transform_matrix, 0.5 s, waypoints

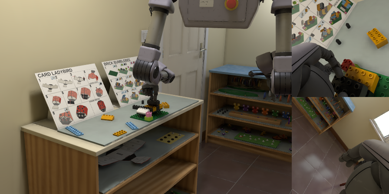R 377 -259 972, 3 -32 -95, 96 -24 11, 96, tips 15 -12 123, 26 105 124, 5 106 125, -16 106 122, -40 102 103. L 335 376 889, 0 -1 -100, -77 -64 0, 15, tips 16 -25 109, 23 -66 110, 5 -45 63, -12 -43 56, -28 -40 51. Base. Camera -1306 -174 1361, 91 33 -25, 34 -94 1
right matrix: 0.263 0.965 0.026 0.377 0.918 -0.241 -0.315 -0.259 -0.298 0.107 -0.949 0.972; gripper: 0.096; thumb: 0.015 -0.012 0.123; index: 0.026 0.105 0.124; middle: 0.005 0.106 0.125; ring: -0.016 0.106 0.122; little: -0.040 0.102 0.103
left matrix: 0.640 -0.769 0.004 0.335 -0.769 -0.640 -0.009 0.376 0.009 0.003 -1.000 0.889; gripper: 0.015; thumb: 0.016 -0.025 0.109; index: 0.023 -0.066 0.110; middle: 0.005 -0.045 0.063; ring: -0.012 -0.043 0.056; little: -0.028 -0.040 0.051
base: 0.000 0.000 0.000

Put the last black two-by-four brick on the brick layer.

left matrix: 0.635 -0.773 0.014 0.334 -0.773 -0.635 -0.005 0.375 0.013 -0.008 -1.000 0.878; gripper: 0.000; thumb: 0.018 -0.038 0.104; index: 0.022 -0.055 0.105
